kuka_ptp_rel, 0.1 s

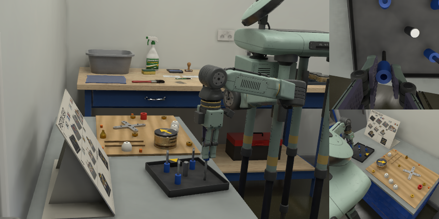R joints -105 105 79 88 -104 -101 3, 501 463 963, 0 0 -100, 20 -98 0, 18. Torso joints 618. Base. Camera 874 1636 1415, -18 -95 -25, -98 18 5

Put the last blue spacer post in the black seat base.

PTP_REL {A1 -0.11, A2 -0.79, A3 0.45, A4 0.73, A5 0.67, A6 0.59, A7 -0.36}
GRIP(8.8)
